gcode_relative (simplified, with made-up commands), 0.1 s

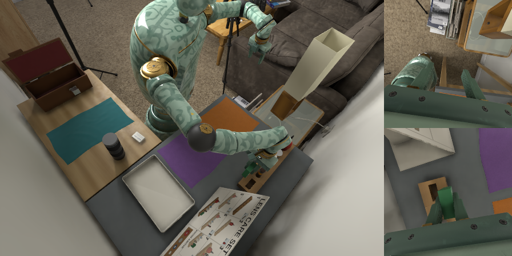R 556 -339 111, -13 -26 -96, -90 43 0, 21. L 422 281 178, 5 9 -99, 89 -45 1, 60. Base. Camera 394 -741 935, -15 51 -85, 93 37 6

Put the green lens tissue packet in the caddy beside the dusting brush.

T1 G91 G1 X6.9 Y-5.8 Z-6.2 A0.1 B-0.4 C0.6 S18.9
